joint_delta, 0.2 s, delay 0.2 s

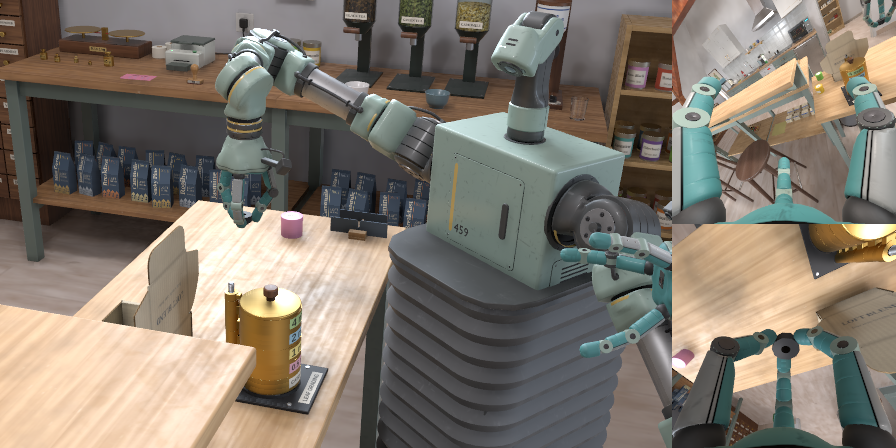R joints 129 56 -112 118 -102 111 -145, 396 -284 229, 0 -1 -100, 97 -23 0, 25, tips 0 -18 146, 18 11 146, -19 11 147. L joints 18 44 77 144 -101 120 -120, 268 338 345, 80 -60 -7, -60 -80 -4, 142, tips 0 82 147, 71 -41 147, -71 -41 147. Torso joints 350. Base. Camera 1044 875 801, -54 -74 -40, -82 58 4

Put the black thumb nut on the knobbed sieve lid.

R416313539361534436392486t500510496i488493494m514490493 L500500502500501501500500 B500500500
